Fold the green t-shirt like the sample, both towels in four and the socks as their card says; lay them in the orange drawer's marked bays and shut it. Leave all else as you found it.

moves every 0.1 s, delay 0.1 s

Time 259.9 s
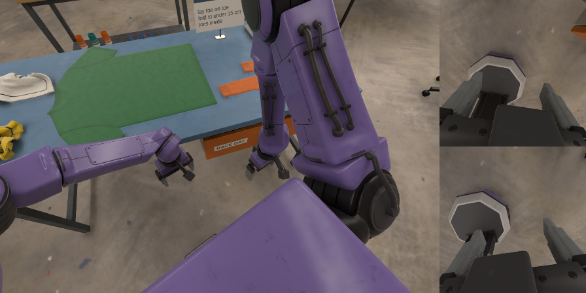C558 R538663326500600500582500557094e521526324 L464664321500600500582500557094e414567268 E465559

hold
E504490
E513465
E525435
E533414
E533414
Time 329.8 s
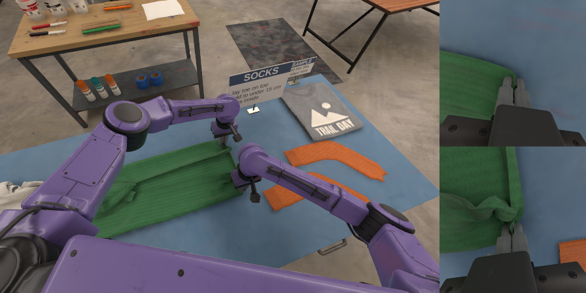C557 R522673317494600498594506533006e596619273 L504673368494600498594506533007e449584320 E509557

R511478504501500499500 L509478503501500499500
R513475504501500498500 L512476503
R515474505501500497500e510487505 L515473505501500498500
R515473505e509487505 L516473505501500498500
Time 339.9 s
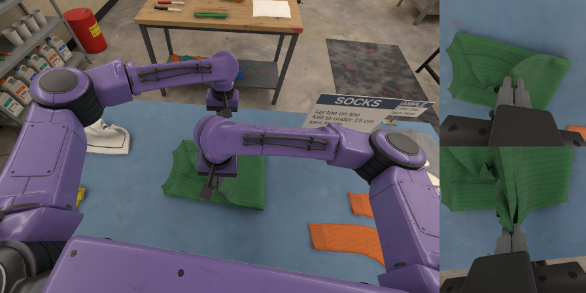C557 R501631307500600500600500493006e584583298 L505631361500600500600500492006e432564321 E509557

R517500499500505500500 L529500498500505500500e526504502 B500500524
R516500498500505500500 L528499497500505499500e525505502 B500500523
R516500498500505500500 L526499497501505499500e522504501 B500500523
R516500498499506499500 L526500497501506499500 B500500522
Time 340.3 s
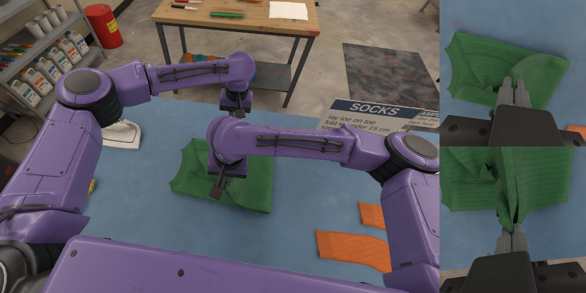C557 R507631306500600500599500486006e590582296 L515631360500600499599500486006e441565322 E509557

R516500498499506499500 L525500496501506500500 B500500521
R515500498500505500500e515501493 L525500496500506500500 B500500520
R515500497500505500500e514502493 L524500496500505500500 B500500519
R514500497500505500500 L523500496500504500500 B500500519
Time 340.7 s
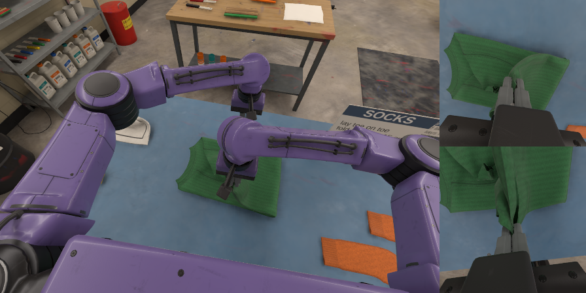C557 R512631306500600500598500480006e595582294 L523631359500600500598500479006e449566321 E509557

R514499498500505500500 L522500495500504500500 B500500518
R512499497500504500500 L520499495500504500500 B500500516
R512500497500504500500 L519499495500505500500 B500500515
R511500497500504500500 L519500495501504500500 B500500514
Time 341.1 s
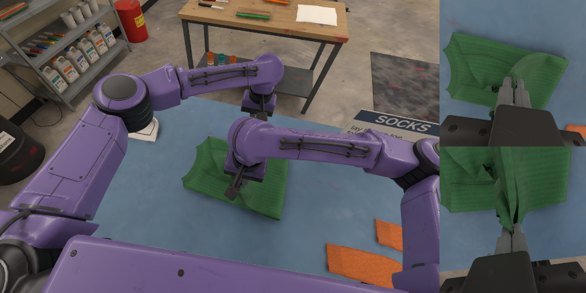C557 R517631305500600500597500474006e600581292 L531630357500600500597500474006e457566320 E509557

R511500498500504500500 L518500495501504499500 B500500513
R510500497500503500500 L516500496500503499500 B500500511
R509500497500503500500 L514500496500503500500 B500500510
R508500498e506502495 L513500496500503500500e512505497 B500500509
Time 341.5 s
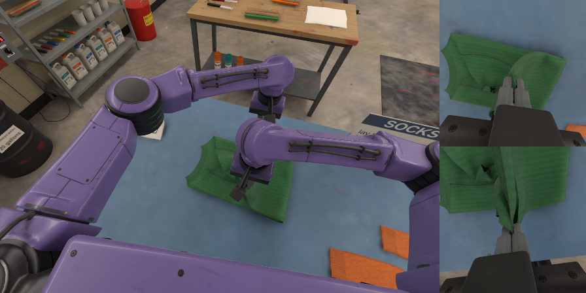C557 R521631304500600500595500470006e603580289 L537630356500600500595500470006e462567318 E509557

R507500498500503500500e506502495 L512500496 B500500508
R506500498e504502496 L510500497500502500500 B500500506
R505500498500502500500 L509500497500502500500 B500500504
R505500499 L507499497 B500500503
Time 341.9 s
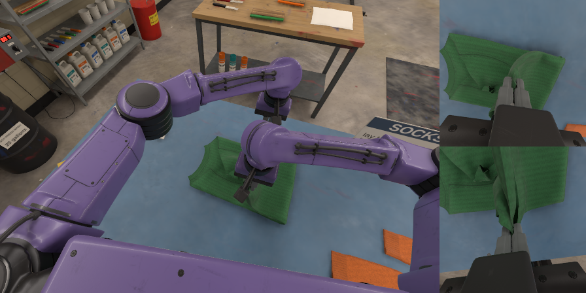C557 R523631303500600500594500467006e605581288 L541631354500600500594500467006e466568317 E509557

R504499499500501500500 L506499498
R502499499500501500500 L505499498500501500500
R501500499 L504500499
R502500499500501500500 L503500499500501500500
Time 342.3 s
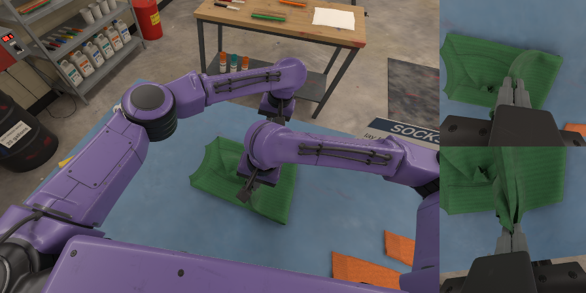C557 R524631303500600500594500466006e607581287 L543631354500600500594500465006e468569316 E509557

hold
hold
hold
hold
hold
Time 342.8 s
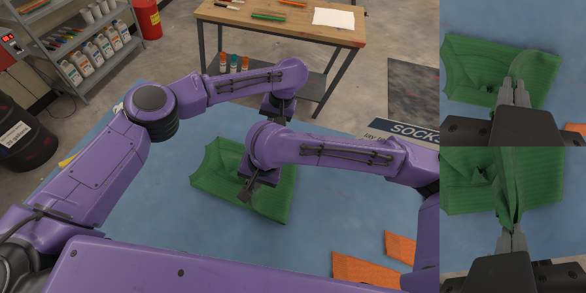C557 R525631303500600500594500465006e607581287 L544631353500600500594500465006e469569316 E509557

R491499504 L491499504
R483499508 L482499508
R476498511 L475499511
R473498512e475500516 L473499512
R473498512e475501515 L473498512
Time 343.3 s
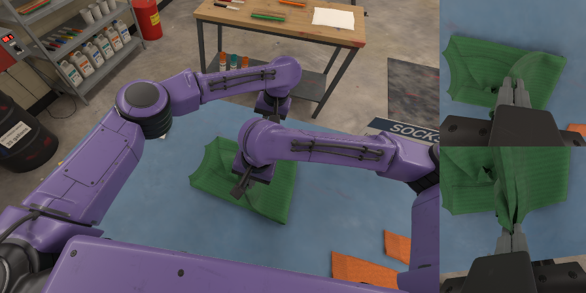C557 R520631305500600500594500465006e602580290 L539630356500600500594500465006e464568317 E509557

R475499511e476502513 L474499511
R476505511e475503512 L475505511
R475513511e475510510 L475513511
R473519511e474514509 L474519511
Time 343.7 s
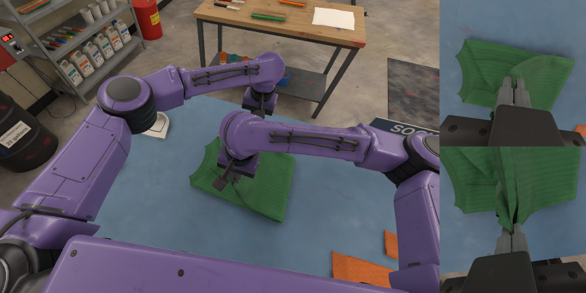C557 R511631309500600500594500465006e594580295 L530631360500600500594500465006e457567320 E509557

R473520512e472514508 L473521512
R474520511e474515506 L474520512
R475520511e474515505 L474520511
R477523509e477516503 L477522509
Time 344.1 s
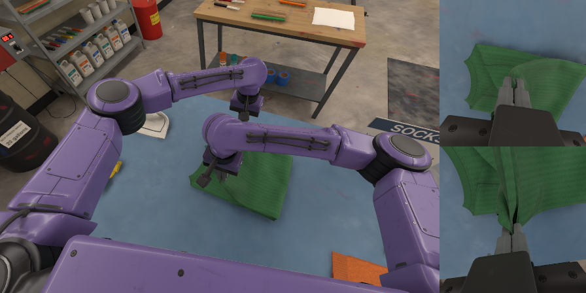C557 R502637313500600499594499465006e585585298 L521637364500600500594500465006e450570321 E509557

R480525509e479517501 L480525508
R482527508e482518499 L482526508
R483527507e481519498 L482527508
R483527507 L483527507
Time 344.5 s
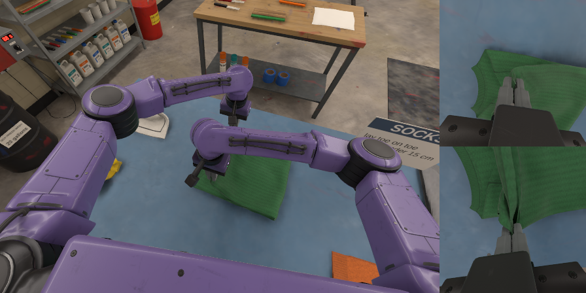C557 R495646317500600500594500465006e577590299 L514646367500600500594500465006e445575321 E509557

R484525506 L483525507e492514499
R489518505 L488517505e494511499
R494509502501500500500
L499502500
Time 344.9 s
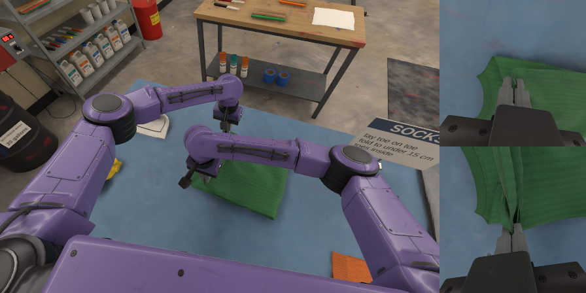C557 R489655319500600500594500465006e570596298 L508655370500600500594500465006e443579321 E509557

hold
hold
R500500500
hold
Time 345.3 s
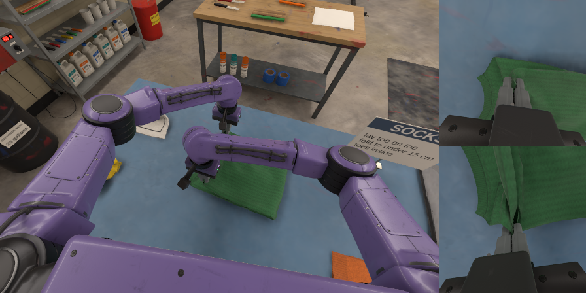C557 R489655319500600500594500465006e570596298 L507655370500600500594500465006e442580321 E509557

hold
R498506501499500498500 L498505501500500498500
R494513502498500496500 L494513502499500496500
R491519503498500495500 L491519503498500494500
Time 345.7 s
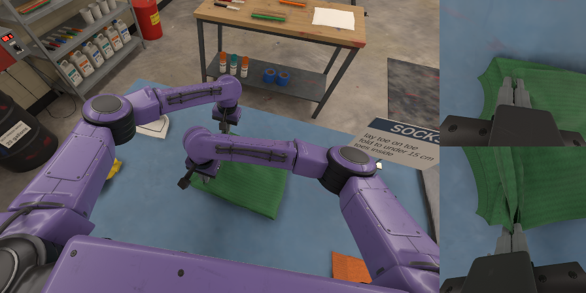C557 R489656319501600500594499465006e569596298 L507655370500600500594500465006e442580321 E509557

R489520504498500494500e475507498 L489521504498500494500
R491521504498500494500e476508497 L491521504498500494500
R493520503498500494500e477508496 L493520503498500494500
R496520502498500494500e479507496 L495520501498500494500
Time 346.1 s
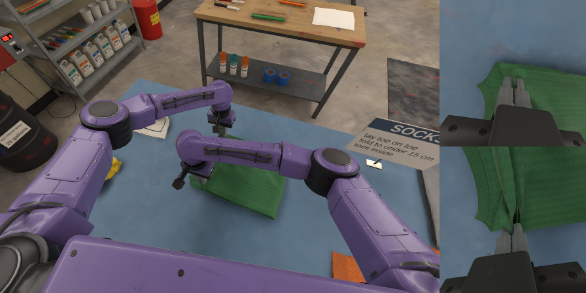C557 R486662320508600497593492465006e561598298 L504662371507600498593492465006e439584320 E509557

R496519501498500494500 L495519501498500494500
R497514501 L497514501498500495500
L498507501
hold
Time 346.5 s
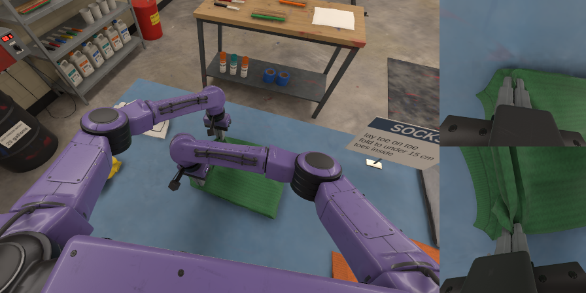C557 R484669321515599494592484465006e554600297 L503669371514599495593485465006e437588319 E509557

hold
hold
hold
R499500500
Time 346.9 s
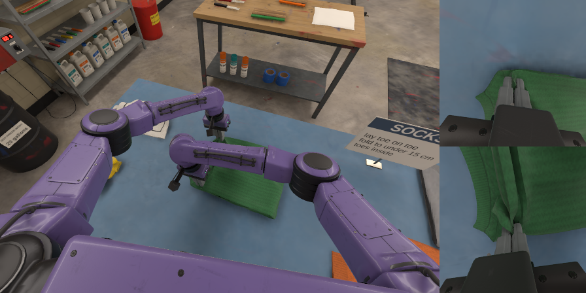C557 R484669321515599494592484465006e553600297 L502669372515599494592484465006e436589319 E509557

hold
R500500500500500500508 L500500500500500500507
R499500500 L499500500
R499500500500500500513 L498500501500500500513
